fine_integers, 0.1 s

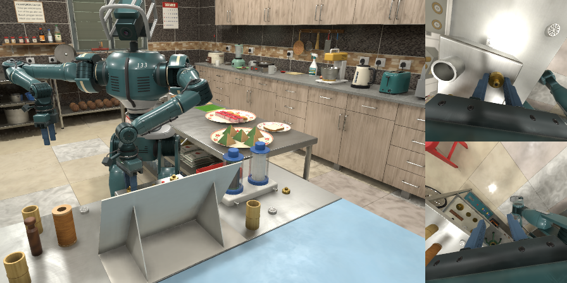R 302 -301 201, 0 0 -100, -99 -15 0, 47. L 512 111 107, 0 -1 -100, -71 -70 0, 32. Base. Camera 1472 484 648, -94 -8 -34, -9 100 0
30167,-30107,20055,23774,-20521,56,4719,51160,11131,10708,28954,-12080,52,3211,0,0,0

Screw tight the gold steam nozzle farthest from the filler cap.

30166,-30115,20042,23773,-20518,56,4719,51258,11121,10724,28628,-12833,27,2144,-1,-15,1
